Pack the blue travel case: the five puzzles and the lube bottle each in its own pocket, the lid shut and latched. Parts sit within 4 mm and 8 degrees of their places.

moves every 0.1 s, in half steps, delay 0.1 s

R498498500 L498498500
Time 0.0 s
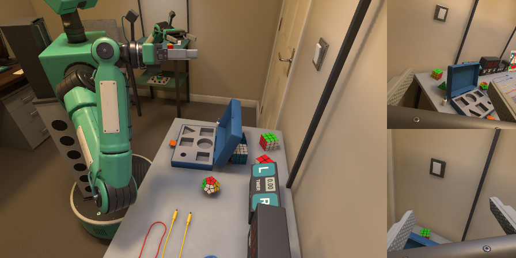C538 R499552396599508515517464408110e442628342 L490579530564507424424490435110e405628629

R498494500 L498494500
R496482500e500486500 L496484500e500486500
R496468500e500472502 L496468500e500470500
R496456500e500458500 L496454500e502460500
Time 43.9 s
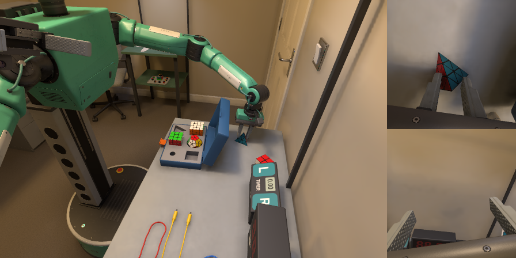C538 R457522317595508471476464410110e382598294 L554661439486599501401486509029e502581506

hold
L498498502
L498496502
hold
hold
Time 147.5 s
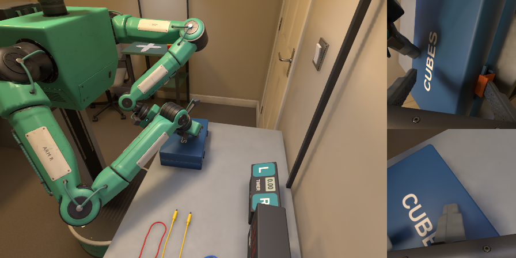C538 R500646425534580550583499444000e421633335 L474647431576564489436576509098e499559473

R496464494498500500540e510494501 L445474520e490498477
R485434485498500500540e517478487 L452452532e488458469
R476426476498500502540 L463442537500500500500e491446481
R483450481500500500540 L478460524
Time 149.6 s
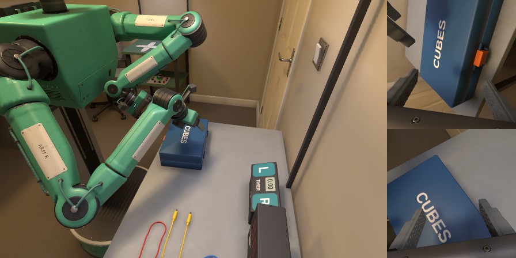C538 R497630420535580549583498444080e423626331 L462633437575565489436576509096e496551467

R498448502e506454502 L498448502e503450508
R498454502e504458502 L498454502e502454506
R498460502e502460502 L498460502e502460504
R500460502e500460502 L498462500e502460502
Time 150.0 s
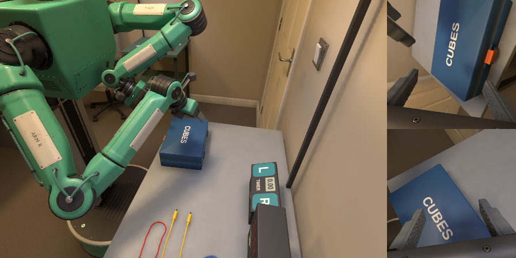C538 R497619421535580549583498444080e423617331 L462623438575565489436576509096e496541467

R500464502e498460500 L498466500e500462500
R498476502e494468500 L498478502e500472500
hold
hold
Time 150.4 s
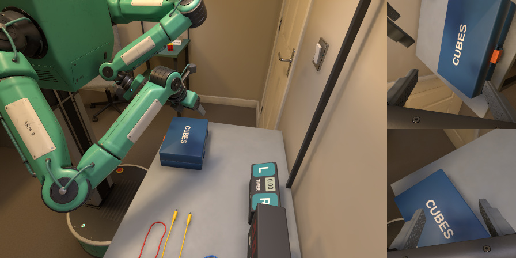C538 R497613421535580549583498444080e423609331 L462617437575565489436576509096e496534467

hold
hold
hold
hold
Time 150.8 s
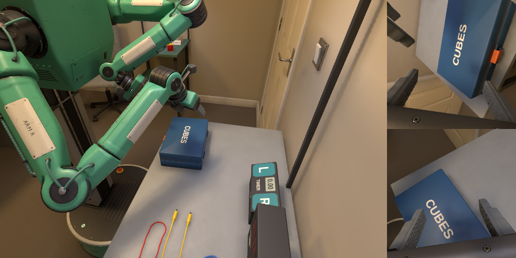C538 R497613421535580549583498444080e423609331 L462617437575565489436576509096e496534466

hold
hold
hold
hold
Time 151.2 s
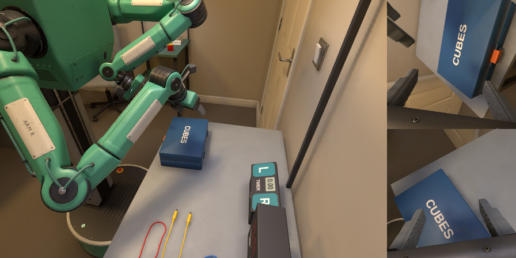C538 R497613421535580549583498444080e423609331 L462617437575565489436576509096e496534466

hold
hold
hold
hold
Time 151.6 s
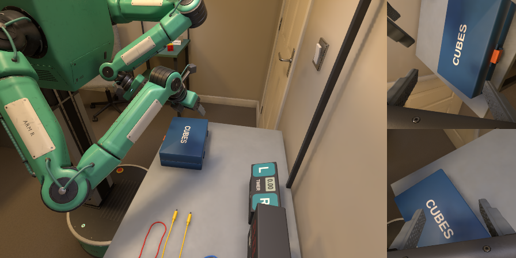C538 R497613421535580549583498444080e423609331 L462617437575565489436576509096e496534466

done
